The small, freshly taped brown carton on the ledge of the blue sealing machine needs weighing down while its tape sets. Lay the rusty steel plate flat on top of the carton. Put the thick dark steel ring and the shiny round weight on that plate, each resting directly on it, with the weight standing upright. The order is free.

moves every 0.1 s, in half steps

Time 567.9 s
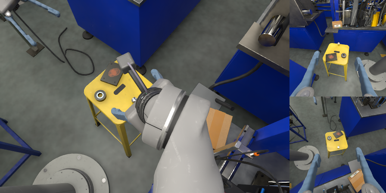C568 R494617301476583551571479567124e507548185 L410646376575555462444520419124e295614350

hold
R498500503
R491500516503498502500
R480502537509494504500e500496527
R465504564515492506500e497492548
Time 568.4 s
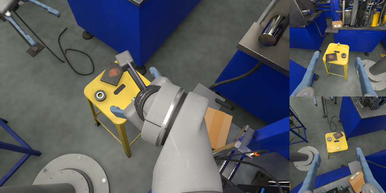C568 R492618303474581552570479568124e507548187 L410646376575555462444520419124e295614350

R454502593522490507500e493490567
R445504616527492507500e492494586
R444508633532496506500e488498598
R447512643536500504500e481502607
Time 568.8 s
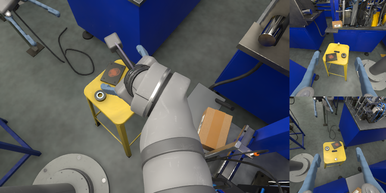C568 R483618322468572562568472568124e505547202 L410647376575555462444520419124e295614350

R457516647537506500500e475506611
R467522642535514496500e470512612
R479528633532518491500e465516608
R488532618527520487500
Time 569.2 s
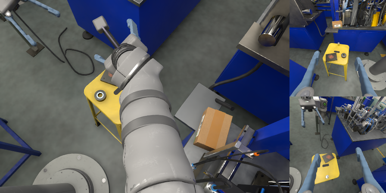C568 R476622347473558577571458557124e500548222 L410647376574555462444520419124e295614350

R498536598521522485500
R502532576516520485500
R503526554511516485500e473512554
R504518532507512490500e482510534
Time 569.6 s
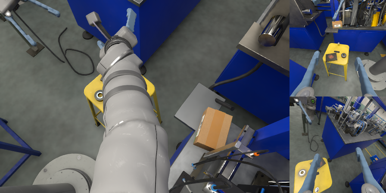C568 R476628362486551585572446544124e494551236 L410647376575555462444520419124e295614350

R501512516
R501504506
hold
hold
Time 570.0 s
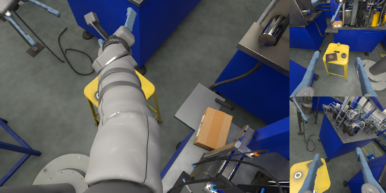C568 R476629364490550586572444541124e493552238 L410646376575555462444520419124e295614350

hold
R499500502
R492502507502500501500
R480506517505500504500
R467510528508502506500e505542516
R457514538511504508500e507560520
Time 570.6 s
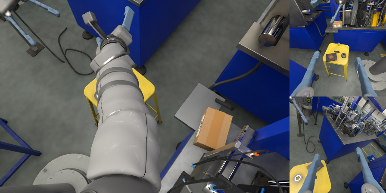C568 R473630367489548587573444539124e493556240 L410647376575555462444520419124e295614350

R452518544515506511500e505576524
R450522548515510513500e504592525
R454526548514514518500e501606526
R460534545511518518500e498618523
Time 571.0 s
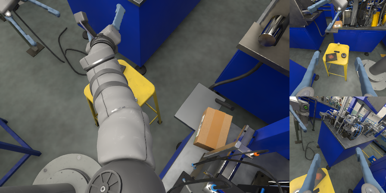C568 R465633375491540591579448531124e493570245 L410647376575555462444520419124e295614350

R470544540507522520500e493628520
R479556532503526522500e485638514
R491570523498530523500e478642509
R500588510491532523500e472642501
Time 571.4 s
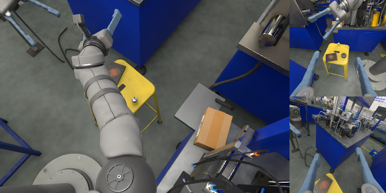C568 R460643382500537593589458517124e491593248 L410646376575555462444520419124e295614350

R508602496483534523500e465640494
R510616480478532523500e459634488
R509624467475528524500e456624482
R508628459472524524500e455612480
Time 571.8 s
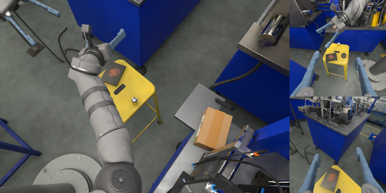C568 R462662379511550586596473503124e485616246 L410646376575555462444520419124e295614350

R502626454471520523500e454600478
R497618450472516521500e457586478
R494604451474514518500e461570479
R493586455477510515500e469556482
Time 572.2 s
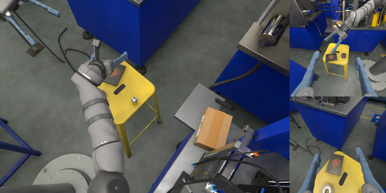C568 R462684371512565575599487496124e477632242 L410646376575555462444520419124e295614350

R493562465482506511500e475540487
R494540478490504507500
hold
R498506496
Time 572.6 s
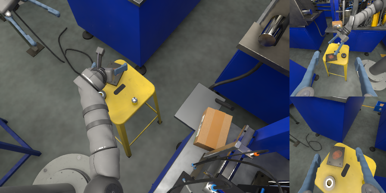C568 R461693366510572569599492494124e474638240 L410647376575555462444520419124e295614350

hold
hold
hold
R497518510499506502500
R495538521499514504500
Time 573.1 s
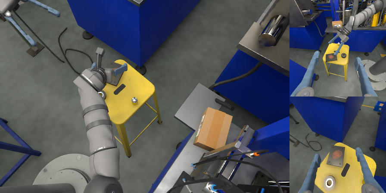C568 R461693366511572569599492493124e473638240 L410646376575555462444520419124e295614350

R492562531501526508500
R494574535503536510500
R495584534503538510500
R497582530502536507491
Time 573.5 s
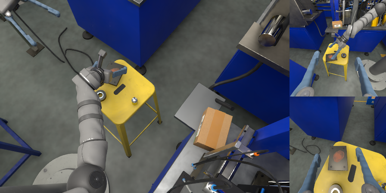C568 R460705372519572566597498475124e460641248 L410647376575555462444520419124e295614350

R500572520502524504500
R502556514
R504534505
hold
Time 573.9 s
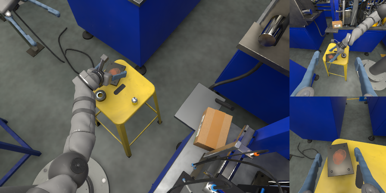C568 R460716375525572565594500465115e449640255 L410647376575555462444520419124e295614350

hold
hold
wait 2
R499500502
Re507488508
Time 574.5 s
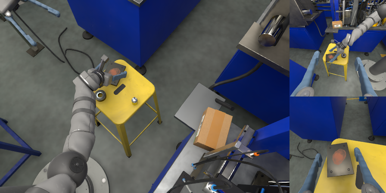C568 R460717375525572565594500465115e449640255 L410646376575555462444520419124e295614350

Re515480511
Re521474513
Re518474513
Re517472515
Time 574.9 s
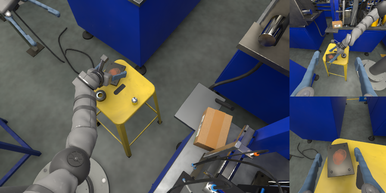C568 R460717375525572565594500465115e452636257 L410647376575555462444520419124e295614350

R501502498e514474515
R501506498e507482510
R502510497
R501510498
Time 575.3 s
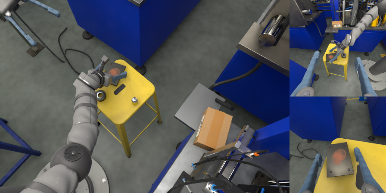C568 R460718375525572565594500465115e453633259 L410647376575555462444520419124e295614350

R501512498
R500512500
R500512500
R500512500
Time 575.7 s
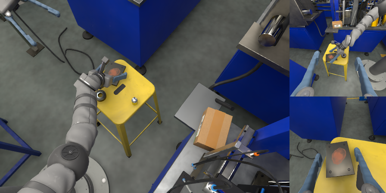C568 R460719375524572565594500465115e451633259 L410646376575555462444520419124e295614350

R501512498
R500512500
R500512500
R498512499
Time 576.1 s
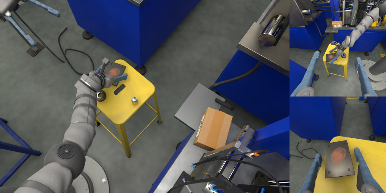C568 R460721375525572565594500465116e449634260 L410646376575555462444520419124e295614350

R500500500
hold
hold
hold
hold
